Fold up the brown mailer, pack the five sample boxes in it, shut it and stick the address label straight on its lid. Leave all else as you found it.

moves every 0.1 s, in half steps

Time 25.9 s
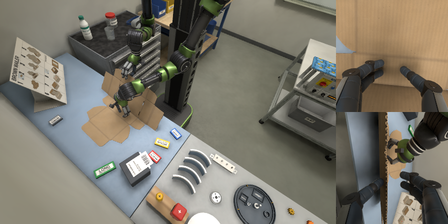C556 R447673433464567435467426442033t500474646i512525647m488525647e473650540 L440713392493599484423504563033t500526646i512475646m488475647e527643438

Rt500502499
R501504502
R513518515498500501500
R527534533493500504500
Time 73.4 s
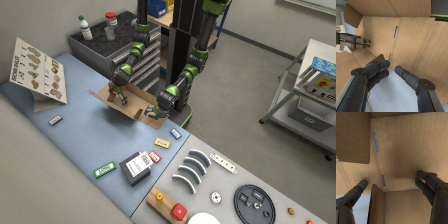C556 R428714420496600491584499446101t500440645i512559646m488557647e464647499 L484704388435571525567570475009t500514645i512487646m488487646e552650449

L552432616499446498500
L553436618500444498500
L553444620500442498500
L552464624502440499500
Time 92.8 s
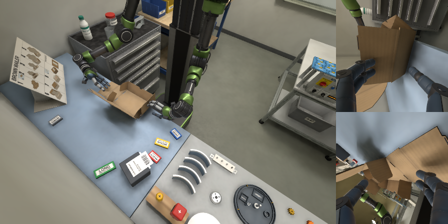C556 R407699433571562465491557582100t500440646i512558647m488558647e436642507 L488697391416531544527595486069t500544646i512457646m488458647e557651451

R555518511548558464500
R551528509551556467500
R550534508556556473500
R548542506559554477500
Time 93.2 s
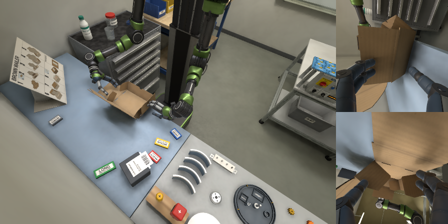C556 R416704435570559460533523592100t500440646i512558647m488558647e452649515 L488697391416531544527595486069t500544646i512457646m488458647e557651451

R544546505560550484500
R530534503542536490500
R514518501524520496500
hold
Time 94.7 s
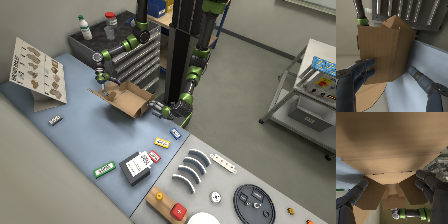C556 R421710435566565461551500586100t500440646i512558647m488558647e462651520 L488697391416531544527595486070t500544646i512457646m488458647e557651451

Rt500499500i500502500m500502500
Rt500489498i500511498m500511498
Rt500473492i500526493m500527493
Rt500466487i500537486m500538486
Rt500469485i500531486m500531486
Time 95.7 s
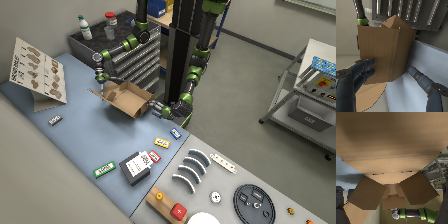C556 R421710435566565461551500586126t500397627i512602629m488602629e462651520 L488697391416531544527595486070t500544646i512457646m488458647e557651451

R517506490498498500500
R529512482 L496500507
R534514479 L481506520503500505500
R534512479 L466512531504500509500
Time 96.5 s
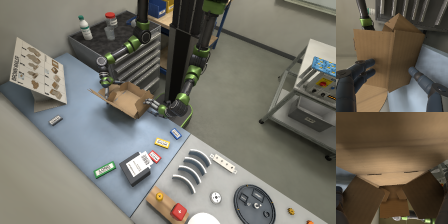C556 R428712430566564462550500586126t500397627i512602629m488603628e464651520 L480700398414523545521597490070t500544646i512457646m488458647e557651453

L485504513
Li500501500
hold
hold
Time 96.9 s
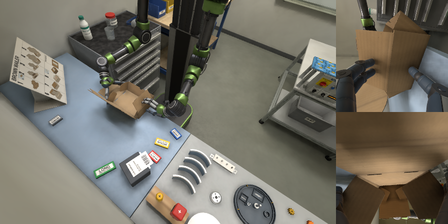C556 R429712430566564461550500586126t500397627i512602629m488603628e464651520 L478701399413521545519598491070t500544646i512456646m488458647e556651453

Ri500492505
Ri500487508
Ri500487508
R506498501i500488508
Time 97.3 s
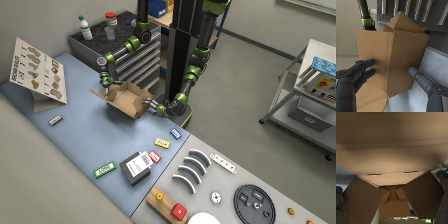C556 R429712430566564461550500586126t500397627i512590636m488603628e464651520 L478701399413521545519598491070t500544646i512456646m488458647e556651453

R508498500i500489507
R510498500t500506505i500495502m500495504 Li500502501
R510496500t500515511i500489504m500488509
R510496500t500525516i500481506m500481513
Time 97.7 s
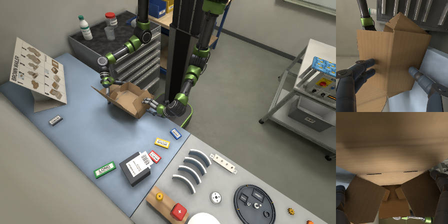C556 R430712430566564461550500586126t500403632i512582641m488598632e464651521 L478701399413521545519598491070t500544646i512457647m488458647e556651453

R510498500t500523514i500480507m500482512
Rt500521510i500479507m500483509
Rt500531511i500466510m500471512 Lt500499500i500500499
Rt500526509i500471508m500477509
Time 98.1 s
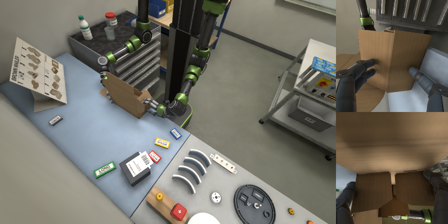C556 R430711430566564461550500586126t500419641i512572646m488584641e465651521 L479701399413522545520598490070t500545645i512458647m488458647e556651453

R509502498t500518507i500474507m500484507 L497500505501500502500i500499499
Rt500516507m500487506 Lt500498500
Ri500474506
Rt500515506m500488505
Rt500514506i500478506m500490505 Lt500498501
Rt500512505i500480505m500491504
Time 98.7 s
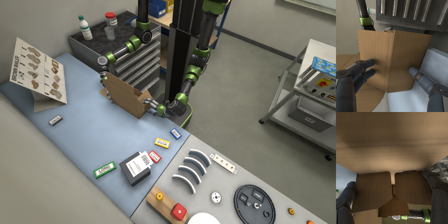C556 R430711430566564462550500587126t500418641i512571647m488584641e465651521 L479701399413522544520598490070t500545645i512457646m488458647e557651453

Rt500510504i500478505m500492503 Lt500497501
R509504498498500500500m500493503
Rt500509504i500476505
Rt500511505i500474505m500492503
Ri500477505 L494500507501500502500
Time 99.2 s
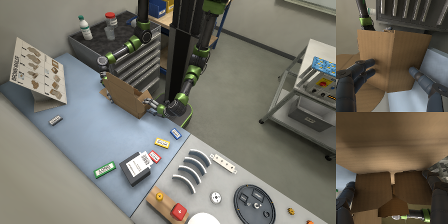C556 R430711431567564462550500587126t500417640i512571647m488583641e465651521 L479701399413522544520597490070t500545645i512457646m488458647e557651453

Rt500508504i500482504m500495502 L496492507495502488500t500496501
Rt500507504i500485504m500497502 L496482509484506471500
Rt500506503i500487503m500498501 L497474512476510455500
Rt500505503i500489503m500499501 L498474510472510448500t500497500i500500501
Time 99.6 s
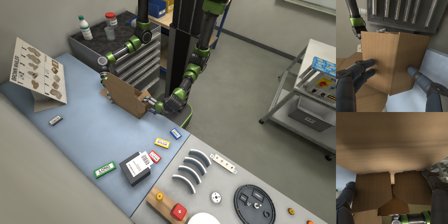C556 R430711430567564462550500587126t500417640i512571647m488583641e465651521 L479698400420541545536591480067t500542646i512457646m488458647e557651454

Rt500504502i500492502m500500501 L496478509470510445500t500499500
Rt500503501i500494502 L492486506468508445500t500502499
Rt500502501i500496501 L484500506466508444500
Rt500501501i500497501m500499500 L478516505466508446500
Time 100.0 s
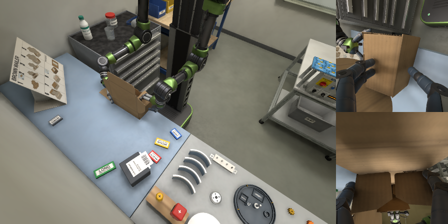C556 R430712430567564462550500587126t500416640i512571647m488585641e465651521 L478697400437568539558574465068t500543646i512457647m488458647e555651454

Ri500498501 L479526503466508446500
Rt500501501 L487532503466506446500t500501500
Ri500499501 L496536499468504453500i500501500
Ri500499500 L507540496473502460500
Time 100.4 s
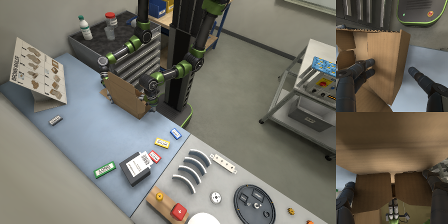C556 R431712430567564462550500587126t500415640i512571647m488585640e465651521 L476703400465591524575542450070t500544645i512457647m488457646e549650451

L519540488479500470500
L531538483485500478500
Ri500500501 L529528484491500485500
Rt500501500 L521518491
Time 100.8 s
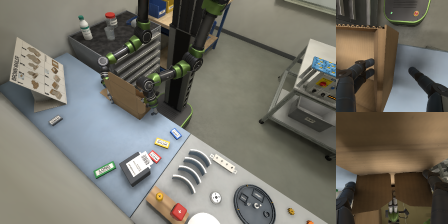C556 R431712430567564461550500587126t500416640i512572647m488584640e465651521 L480709397476596516579529446070t500544645i512456647m488456646e547650451

R502498500i500500501m500498501 Li500502500
Ri500500499 L504502499m500502500
Rt500501501i500499500
Rt500503502i500498500m500497502
Li500503499
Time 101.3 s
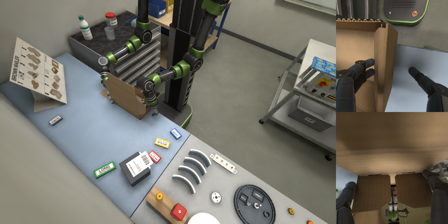C556 R431712430567564461550500587126t500417640i512571647m488584641e465651521 L480710397477596516580528446070t500544645i512456647m488456646e547650451

Rt500502501i500499500
Rt500501500m500498501 Li500503500
R500498500 Lm500502500
hold
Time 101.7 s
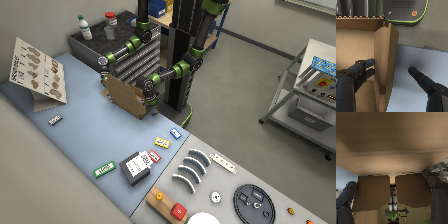C556 R431712430567564461550500587126t500417641i512571647m488582642e465651521 L481710397477596516580528446069t500544645i512457646m488457646e547650451

hold
Li500501500
R502500500i500510496 Lm500501501
hold
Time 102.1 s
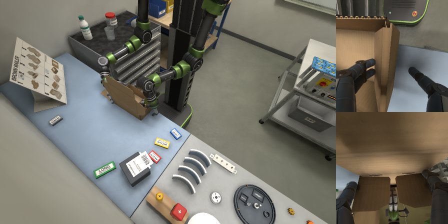C556 R431712430566564461550500587126t500418641i512572647m488582642e465651521 L480710397477596516580528446069t500544645i512458646m488458647e547650451

L498502500498500500500t500495500m500501500
L488504499495498495500m500500499
Rt500504502i500498500m500497501 L484506496494498492500t500495500
Rt500507504i500495502m500494503 L489504495494498492500t500495500
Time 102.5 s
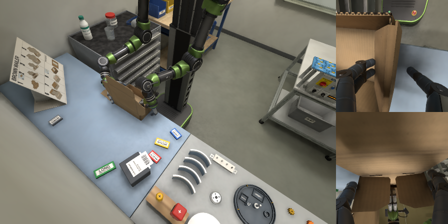C556 R431712430566564461550500587126t500418641i512580643m488581642e465651521 L479710397479597514580525446065t500540645i512458646m488457646e546650450

Rt500510505i500493503m500492504 L498502493t500495500
Rm500494503 Lt500495500
Rt500494497i500505497m500504498 Lt500495500
Rt500490496i500507497 Lt500495500
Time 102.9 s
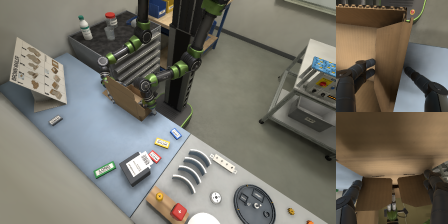C556 R431712430566564461550500587126t500426645i512574646m488575645e465651521 L478711396481597512581523446060t500534646i512458646m488457646e545650450

L502500500t500495500m500500501
Rt500496499 Lt500495500
Lt500495500
Rt500501500 Lt500495500
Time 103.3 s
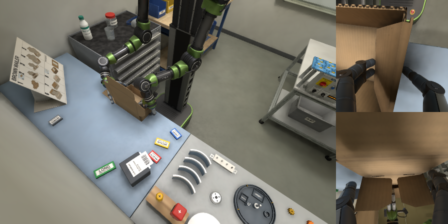C556 R431712430566564461550500587126t500416641i512581643m488581642e465651521 L478711396481597512581523446054t500528646i512458646m488456647e545650450

Lt500495500
Lt500495500
Lt500498500
Lt500491497i500508499m500507499
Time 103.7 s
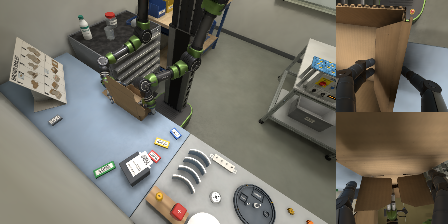C556 R431712430566564461550500587126t500417641i512581643m488581642e465651521 L479711396481597512581523446050t500525646i512458646m488456647e545650450

Lt500481492i500517498m500517498
Lt500472486i500526495m500525495
Lt500477489i500522496m500521496
Lt500481492i500521495m500520495
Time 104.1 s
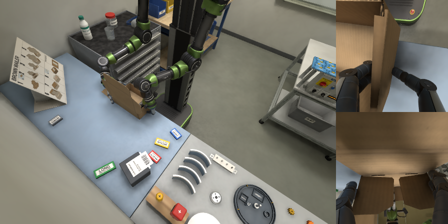C556 R431712430567564462550500587126t500417641i512581643m488584641e465651521 L479711396481597512581523446012t500505637i512477644m488475644e545650450

Rm500497502 Lt500487497i500515497m500515497
Rm500496503 Lt500488497
Rm500494503 Lt500487496i500512497m500512497
Rm500493504 Lt500486495i500513496m500514496
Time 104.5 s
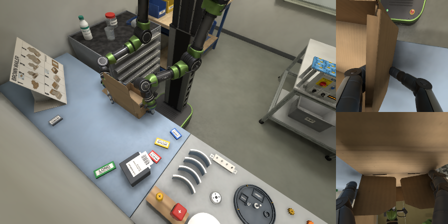C556 R430712430567564462549500587126t500417641i512581643m488586640e465651521 L479711396481597512581523446003t500502639i512482644m488480644e545650450

Rm500492504 Lt500485494i500515495m500515495
Rm500492504 Lt500484493i500516494m500516494
Rm500491504 Lt500484492i500517494m500517494
Rm500491504 Li500517493
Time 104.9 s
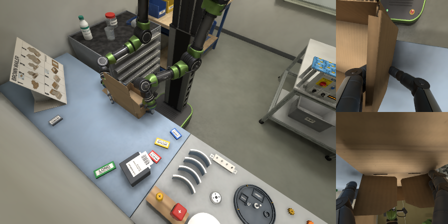C556 R430712430567564462549500587126t500417641i512581643m488584641e465651521 L479711396481597512581523446003t500501641i512481645m488479645e545650450

Rm500491504
hold
Rm500491504
Rt500495496i500506496m500497500
Rt500486490i500515490m500508494
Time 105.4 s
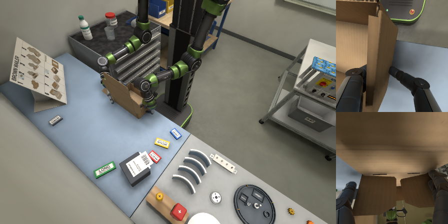C556 R430712430567564462549500587126t500417641i512582642m488583642e465651521 L479711395481597512581522446003t500501641i512482645m488480645e545650450

Rt500480486i500521486m500519487
Rm500521486 Lt500485492i500518492m500518492
hold
Rm500506496
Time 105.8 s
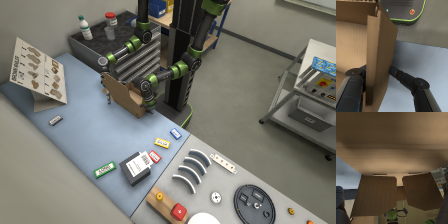C556 R431712430567564461550500587126t500398628i512601629m488602629e465651521 L479711396481597512581523446003t500500641i512481645m488479645e545650450

R497496503m500501499 L502500500
R484490515 L502504500
R469484527m500499501 L502508500t500486493i500519492
R458480535 L502512500
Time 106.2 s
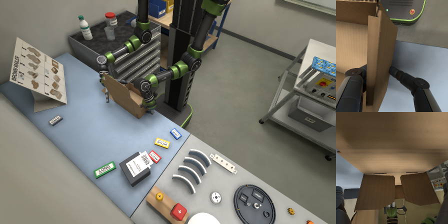C556 R427710432566564461550500587126t500397627i512602629m488603628e465651521 L479712396481597512581523446003t500501641i512481645m488480645e545650450

R459480533 L502512500
R472486522 L501508502
hold
hold
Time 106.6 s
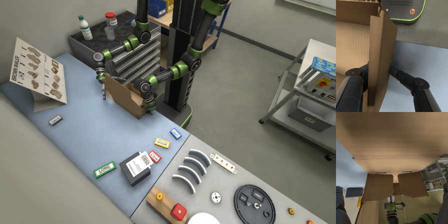C556 R423708436566564461550500587126t500397627i512602629m488603629e463651521 L479713396481597512581523446003t500501642i512481645m488480645e544650450

R501498502
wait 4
L504498499
Lt500487493i500519491m500519492
hold
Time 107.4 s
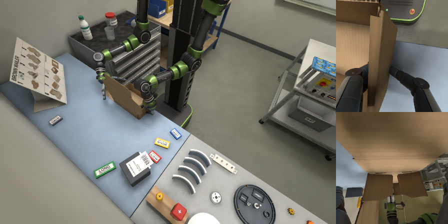C556 R423708436566564461550500587126t500397627i512602629m488603629e463651521 L479713396481597512581523446003t500501642i512481645m488480645e545650450

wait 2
Rt500502502i500498502m500497502
Rt500510508i500491508m500490508
Rt500519514i500480514m500480514
Rt500524516i500475516m500476516
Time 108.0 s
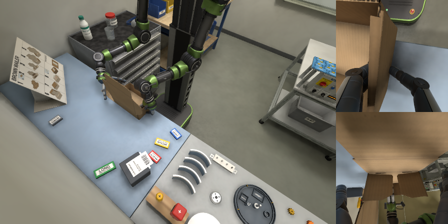C556 R423708436566564461550500587126t500405634i512595635m488595635e463651521 L479713396481597512581523446003t500501642i512481645m488480645e545650450

Rt500520512i500479512m500479512
Lt500488494i500520491
hold
hold
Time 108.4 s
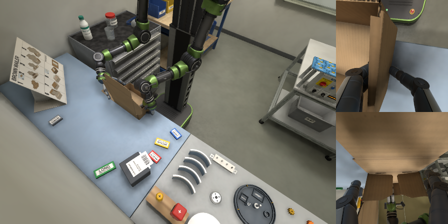C556 R423708436566564461550500587126t500424645i512575646m488575646e463651521 L479713396481597512581523446003t500501642i512482645m488480645e545650450

R509482529484486515500t500502500i500497500m500498500 L501500502
R517464556468470531500t500510500i500489500m500490500 L501502502t500492497i500516493m500514494
R526454568457458543500t500512500i500488500m500488500 Lt500496499i500512495m500510496
R531452559454454546500t500511500i500489500m500489500 Lt500498500i500509496m500508497
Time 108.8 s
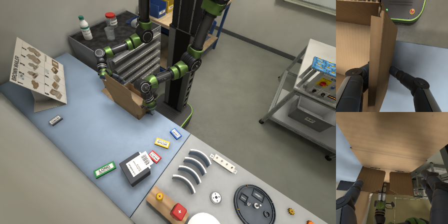C556 R425704443562568461537519591116t500433646i512565647m488566647e469651525 L479713396481597512581523446004t500502642i512482645m488480645e545650450

R533454543453454548500t500511499i500490499m500490499 Lt500499500i500507497m500506498
R535456527453452548500t500511500i500489500m500489500 Lt500499500i500505497m500505498
R536460513453452548500t500511500i500489500m500489500 Lt500499500i500504498m500503498
R537464501455452549500t500512500i500488500m500488500 Lt500499500i500503499m500502499
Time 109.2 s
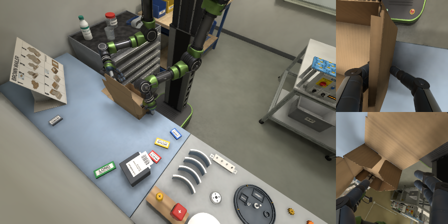C556 R430697448553573457502549587090t500445646i512553647m488553647e475651529 L479714396481597512581523446005t500503643i512481645m488480645e545650450

R539468491457452549500t500511500i500489500m500489500 Li500502499m500502499
R539470483457450549500t500511500i500489500m500489500 Lt500498500i500503499m500503499
R541472477457450549500t500512500i500488500m500488500
R540474473459450550500t500512500i500488500m500488500 Lm500503500
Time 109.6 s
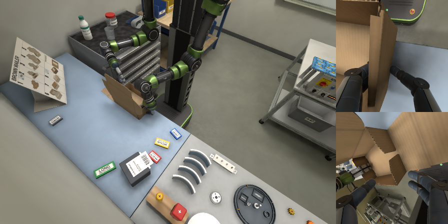C556 R436692446543577453463563568064t500459646i512540647m488540647e478651530 L479714396481597512581523446006t500503644i512481645m488479645e545650450

R541476467459450550500t500512500i500488500m500488500
R542480465461450550500t500512500i500488500m500488500 Li500504500
R541482461461450550500t500504499i500497499m500497499
R541484461461450550500t500503500i500497500m500497500
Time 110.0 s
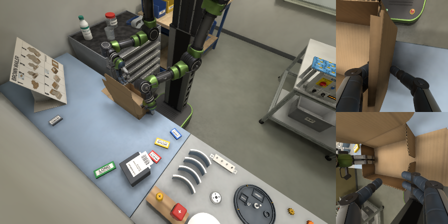C556 R442689440535577446428559538039t500472646i512527647m488528647e477651531 L479714396481597512581523446006t500503644i512481645m488479645e545650450

R539486460461448550500t500503499i500498499m500498499
R539488460461448550500t500506499i500495499m500495499
R538490462461448550500t500501500i500499500m500499500
R538492464463448551500t500503500i500497500m500497500
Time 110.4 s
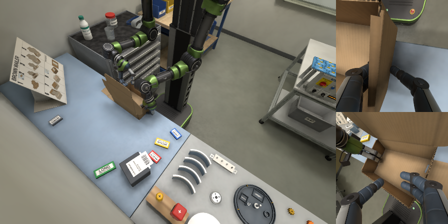C556 R448687433529573439408538501032t500475645i512525646m488525646e475651530 L479713396481597512581523446006t500503644i512481646m488479645e545650450

R537494468463446551500t500499501i500500501m500500501
R535494467465446549500t500502500i500498500m500498500
R534496471465446549500t500499500i500500501m500500501
R533498473465446549500t500499500
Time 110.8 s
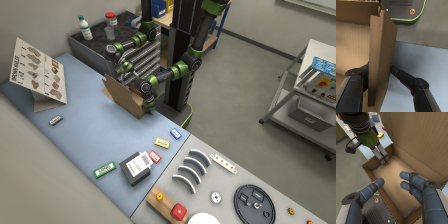C556 R454686427528568433406507467031t500476645i512524647m488525646e472651528 L479713396481597512581523446006t500503644i512481646m488479645e545650450

R532502477463446549500i500501500
R531502481463444549500
R531504483463444549500
R528504486463444549500m500500499
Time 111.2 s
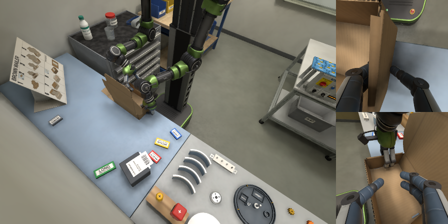C556 R459686423532562429424472441033t500474645i512525647m488525647e471651527 L479713396481597512581523446006t500503644i512481646m488479645e545650450

R528506488464444547500
R527506490464444547500
R527508490464442547500
R525508492464442545500
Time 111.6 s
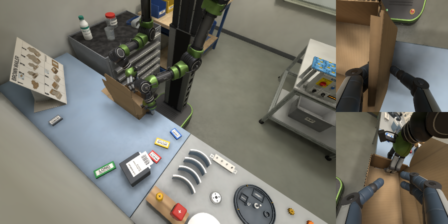C556 R464688421539557427458441431033t500474645i512525647m488525646e471651527 L479713396481597512581523446006t500503644i512481646m488479645e545650450

R525510492464442545500
R523512491464442545500
R523512489463442542500
R524514487463442542500
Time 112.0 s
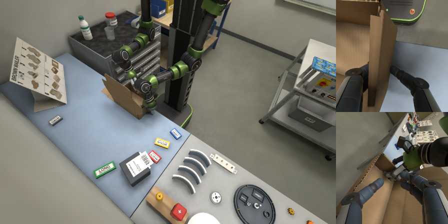C556 R468690419550553431499421438033t500474645i512525647m488525646e471652527 L479713396481597512581523446006t500503644i512481646m488479645e545650450

R523514483461440540500
R523516483464442538500
R515512487473460526500
R510506494486478515500
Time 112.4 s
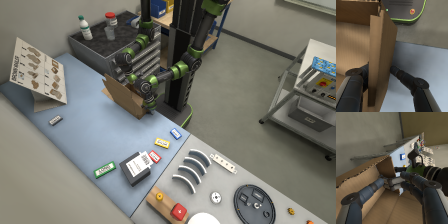C556 R471692416560551438533414461033t500474645i512525647m488525646e471652526 L479714396481597512581523446006t500503644i512481646m488479645e545650450

hold
hold
hold
R520512493500502500500
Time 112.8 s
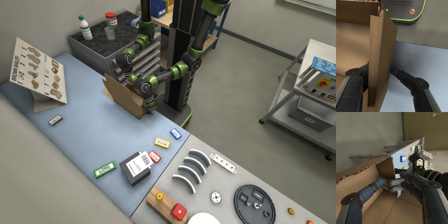C556 R472692416561551439537414464033t500474645i512525647m488525646e471652526 L479714396481597512581523446006t500503644i512481646m488479646e545650450

R539524483
R553534476
R551536476
R537536482
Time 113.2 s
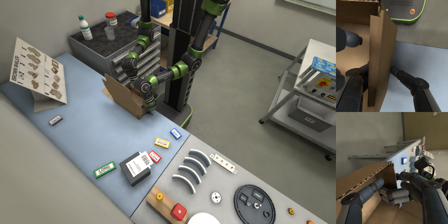C556 R480698412560551439536414464033t500474645i512525647m488525646e470651524 L479714396481597512581523446006t500503644i512481646m488479646e545650450

R519532490
R507526498
R500520502
R499514504
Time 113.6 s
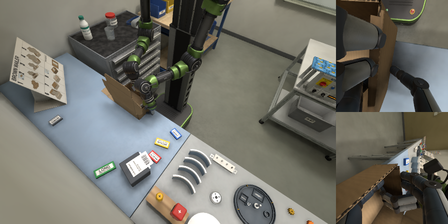C556 R481702411560551439536414464035t500474645i512526647m488526646e470651523 L479713396481597512581523446006t500503644i512481646m488479646e545650450

R499514504i500499500
R497514505
R496514507i500496500m500496500
R494516507m500494500
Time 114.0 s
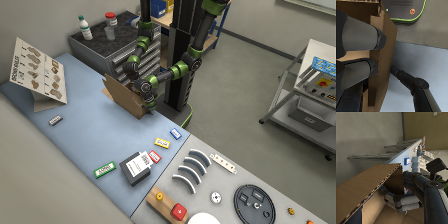C556 R480703411560551438536414465039t500474645i512531648m488531647e470651523 L479714396481597512581523446006t500503644i512481646m488479646e545650450

R496518507i500492499m500492500 L500500500
R494520507i500490498m500490499
R496520507504502501500i500487497m500487498
R497520505i500485497m500485498
